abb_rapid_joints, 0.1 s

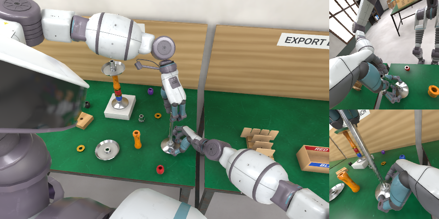R joints 74 50 -88 102 99 -13 19, 606 -21 21, -28 72 -64, 93 36 -1, 37, tips 22 18 143, 22 98 144, 9 54 93. L joints 119 31 -108 99 129 -61 -74, 604 -22 230, 1 1 -100, 59 81 2, 24, tips 21 -36 153, 34 -80 155, 9 -80 155. Torso joints 483. Base. Camera 56 -215 865, 64 26 -73, 39 -92 1
T_ROB_R: MoveAbsJ [74.1,50.4,-88.0,102.0,99.5,-13.3,18.9], vmax, fine, tool0;
T_ROB_R: g_MoveTo 37.4;
T_ROB_R: Set_thumb [22.5,18.1,142.5];
T_ROB_R: Set_index [22.5,97.6,144.2];
T_ROB_R: Set_middle [8.7,54.4,93.2];
T_ROB_L: MoveAbsJ [118.9,31.3,-107.6,98.6,129.4,-60.8,-74.1], vmax, fine, tool0;
T_ROB_L: g_MoveTo 23.5;
T_ROB_L: Set_thumb [21.3,-36.1,153.4];
T_ROB_L: Set_index [33.6,-80.0,154.5];
T_ROB_L: Set_middle [9.3,-80.1,154.8];
Set_torso [482.8];
Set_base [0.0,0.0,0.0];

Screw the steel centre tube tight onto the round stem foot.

T_ROB_R: MoveAbsJ [73.7,50.1,-88.0,101.4,99.8,-13.4,18.2], vmax, fine, tool0;
T_ROB_R: g_MoveTo 22.6;
T_ROB_R: Set_thumb [17.4,21.3,141.1];
T_ROB_R: Set_index [21.5,94.5,143.2];
T_ROB_R: Set_middle [8.7,54.3,93.6];
T_ROB_L: MoveAbsJ [123.1,35.5,-112.8,106.0,123.7,-44.1,-52.0], vmax, fine, tool0;
T_ROB_L: g_MoveTo 23.3;
T_ROB_L: Set_thumb [21.3,-35.6,153.2];
T_ROB_L: Set_index [33.5,-80.1,154.7];
T_ROB_L: Set_middle [9.3,-80.0,154.9];
